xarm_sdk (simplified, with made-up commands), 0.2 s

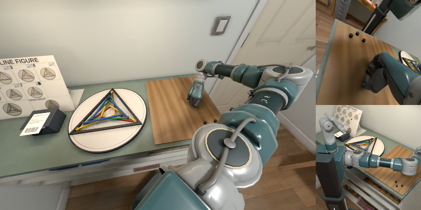R 239 -516 4, -2 5 -100, -41 91 5, 13, tips 17 27 106, 17 66 108, 7 44 74, -10 41 66, -21 39 60. Base. Head -45 51. Camera 104 -60 516, 44 -44 -78, -71 -71 0
arm.set_servo_cartesian([239.4, -516.2, 4.2, 177.0, 0.0, -155.5])
arm.set_gripper_position(112)
arm.move_thumb(17.5, 27.2, 106.2)
arm.move_index(17.3, 66.3, 108.0)
arm.move_middle(6.6, 43.6, 73.9)
arm.move_ring(-9.8, 40.6, 66.5)
arm.move_little(-21.0, 38.8, 59.7)
base.move(0.0, 0.0, 0.0)
head.move(-44.9, 51.1)

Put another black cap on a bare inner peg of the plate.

arm.set_servo_cartesian([239.2, -515.7, 2.8, 176.9, 0.0, -155.4])
arm.set_gripper_position(95)
arm.move_thumb(17.4, 29.2, 106.2)
arm.move_index(17.3, 63.3, 108.0)
arm.move_middle(6.6, 43.7, 74.0)
arm.move_ring(-9.8, 40.7, 65.9)
arm.move_little(-21.2, 39.2, 59.3)
base.move(0.0, 0.1, 0.0)
head.move(-44.8, 51.1)
